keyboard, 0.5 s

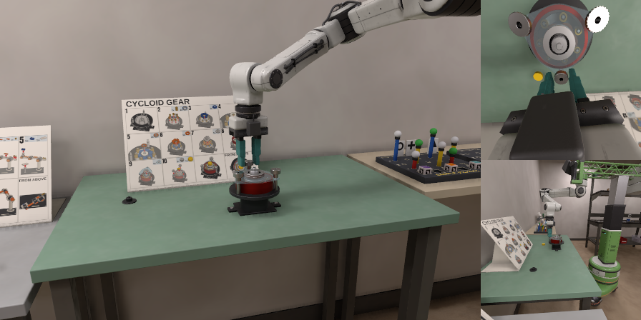R 19 271 941, 0 100 0, -93 0 -36, 32. Base. Camera 389, 0 28 96, 100 1 0

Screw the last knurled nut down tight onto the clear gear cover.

> d1 q23 x30
